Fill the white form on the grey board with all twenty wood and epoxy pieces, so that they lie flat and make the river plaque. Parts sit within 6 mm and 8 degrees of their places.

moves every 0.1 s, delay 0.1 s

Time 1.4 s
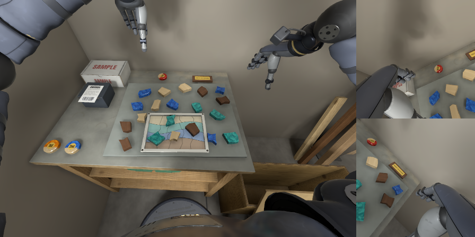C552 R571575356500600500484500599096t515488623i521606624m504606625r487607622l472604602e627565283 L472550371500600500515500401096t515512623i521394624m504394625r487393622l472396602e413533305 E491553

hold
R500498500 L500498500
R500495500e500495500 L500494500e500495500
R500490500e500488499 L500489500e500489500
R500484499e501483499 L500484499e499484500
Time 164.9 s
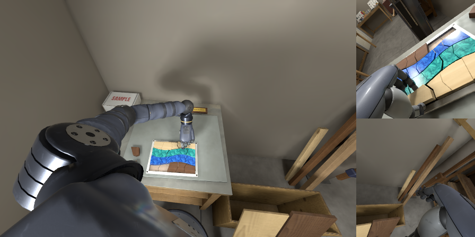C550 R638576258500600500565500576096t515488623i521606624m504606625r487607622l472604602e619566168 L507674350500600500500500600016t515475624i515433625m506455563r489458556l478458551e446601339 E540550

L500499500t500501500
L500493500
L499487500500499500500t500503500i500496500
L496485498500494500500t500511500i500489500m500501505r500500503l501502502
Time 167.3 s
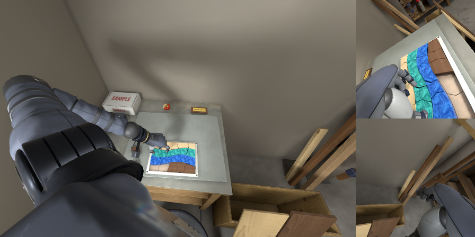C550 R638576258500600500565500576096t515488623i521606624m504606625r487607622l472604602e619566168 L475668335499600500402499481035t515488624i515419625m506456574r490460566l479461560e396562327 E540550

L493500497500488500500e491504488
L493500497500489500500e491505487
L490500495500484500500e484510475
L482500492500471500500e473522449
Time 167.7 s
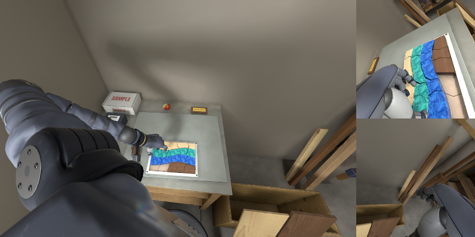C550 R638576258500600500565500576096t515488623i521606624m504606625r487607622l472604602e619566168 L473668335500600499406499466035t515488624i515419625m506456574r490460566l479461560e393563323 E540550

L475500489501461500500e469531426
L473500488501459500500e477535417
L474500487500459500500e489535417
L475500487500458500500e500534420
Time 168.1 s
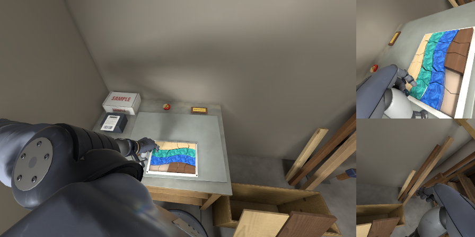C550 R639576258500600500565500576096t515488623i521606624m504606625r487607622l472604602e620566168 L462668330500600499441500419035t515488624i515419625m506456574r490460566l479461560e382578287 E540550

L476500488500458501500
L476501489500459501500
L476501489500460500500e524529440
L477502488500462500500e527526450
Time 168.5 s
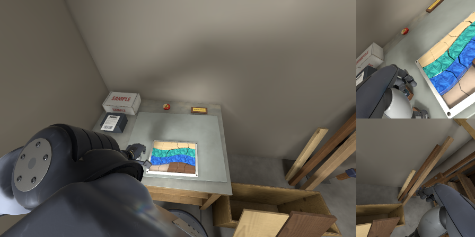C550 R638576258500600500565500576096t515488623i521606624m504606625r487607622l472604602e619566168 L450668325500600499500499400035t515488624i515419625m506456574r490460566l479461560e388591256 E540550

L481503490500468500500e526523463
L487505494500477500500e521518476
L492504497500486501500e514512488
L496502499500494501500
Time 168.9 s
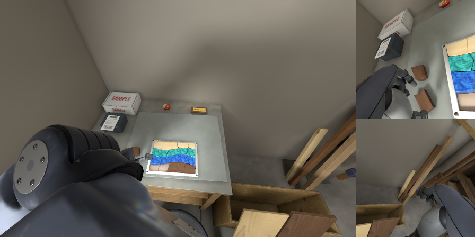C550 R638576258500600500565500576096t515488623i521606624m504606625r487607622l472604602e619566168 L443669321501600500541499409035t515488624i515419625m506456574r490460566l479461560e396598245 E540550

hold
hold
hold
L501507499
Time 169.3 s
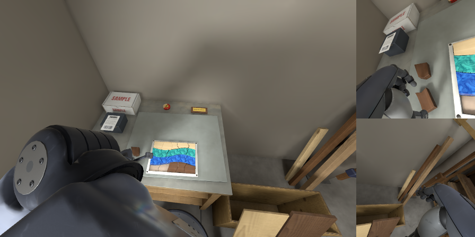C550 R638576258500600500565500576096t515488623i521606624m504606625r487607622l472604602e619566168 L442669321500600500544500410035t515488624i515419625m506456574r490460566l479461560e397599244 E540550

L501513499
L500515499
L500514500t500497500i500503500
L500511500t500494500i500506500m500500499
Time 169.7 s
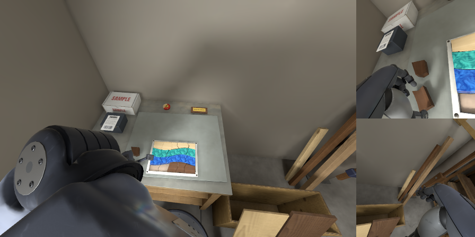C550 R638576258500600500565500576096t515488623i521606624m504606625r487607622l472604602e619566168 L442674321500600500544500410035t515488624i515419625m506456574r490460566l479461560e398600244 E540550

L500507500t500497500i500503500m499500500
Lt500496500i500504500
L500501500t500496500i500504500
hold
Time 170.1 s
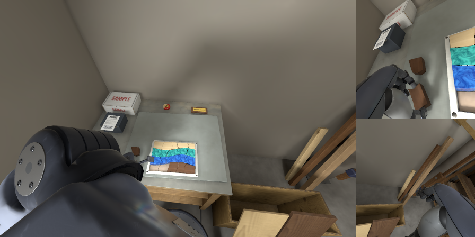C550 R638576258500600500565500576096t515488623i521606624m504606625r487607622l472604602e619566168 L442677321500600500544500410027t515483624i515424625m506456574r490460566l479461560e399602244 E540550

Li500502500m501500500
Lt501490499i501510499m501500498r500500498l500499498
Lt502483497i502517497m500500497r500500497l501500497
Lt502481496i502519496m500500497l501500497
L500499500t502479495i502520495m500500497r500500497l501500497
L500493500m500500497r500500497
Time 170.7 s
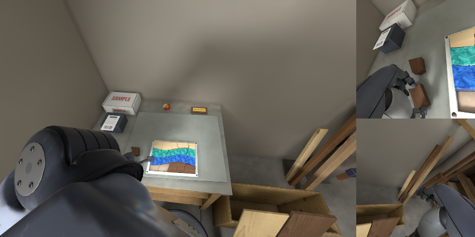C550 R638576258500600500565500576096t515488623i521606624m504606625r487607622l472604602e619566168 L442677321500600500544500410024t515480624i515427625m506456571r490460563l479461557e399602244 E540550

L500486500500501500500m500500497r500500497l500500498e493493503
L502482500500506500500m500500497r500499497l500500498
L506483500500513500500
L510489499500524500500m500500497r500499497l500499498
